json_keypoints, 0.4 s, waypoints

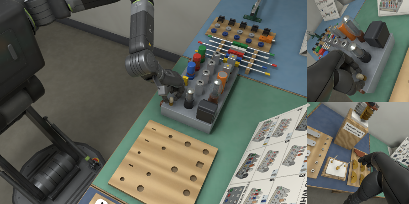R 443 -352 248, 0 0 -100, 98 -19 0, 96, tips 15 -12 123, 21 106 124, 4 106 125, -13 107 122, -28 104 102. L 483 301 69, -1 0 -100, -51 -86 1, 9, tips 13 -30 124, 18 -62 126, 7 -45 69, -10 -41 63, -22 -40 56. Base. Camera 773 -260 807, -35 54 -77, 84 54 -1
{"right": {"points": [443.3, -352.3, 367.8, 386.5, -340.7, 247.8, 500.3, -363.3, 247.9], "thumb": [15.0, -12.0, 123.1], "index": [21.1, 105.7, 124.2], "middle": [3.9, 106.2, 125.3], "ring": [-12.6, 106.7, 121.6], "little": [-28.2, 104.4, 102.2]}, "left": {"points": [483.4, 301.7, 188.5, 475.2, 288.8, 68.6, 490.0, 313.6, 68.4], "thumb": [13.0, -29.6, 124.4], "index": [17.5, -61.9, 125.8], "middle": [7.0, -45.0, 69.3], "ring": [-9.9, -40.8, 63.2], "little": [-21.6, -40.0, 56.1]}, "base": [0.0, 0.0, 0.000]}

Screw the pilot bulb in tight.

{"right": {"points": [443.4, -353.3, 367.4, 386.5, -341.7, 247.4, 500.3, -364.3, 247.4]}, "left": {"points": [483.6, 300.6, 188.9, 477.1, 290.7, 69.0, 488.5, 309.8, 68.8], "thumb": [15.3, -36.5, 124.4], "index": [15.3, -59.8, 125.0], "middle": [6.0, -44.0, 73.3], "ring": [-9.9, -39.7, 66.5], "little": [-20.6, -39.0, 59.1]}, "base": [0.0, -0.1, -0.001]}
